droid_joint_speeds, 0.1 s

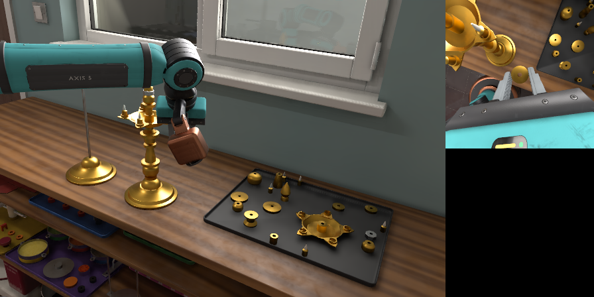R joints 62 -14 104 23 82 107, 361 -381 245, 40 7 -92, 17 -98 0, 35. Base. Camera -474 -572 622, 90 9 -42, 13 -99 6

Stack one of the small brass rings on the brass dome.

[-0.23, -0.18, -0.19, -0.04, 0.25, 0.35, 0.77, 0.000, 0.000, 0.00]
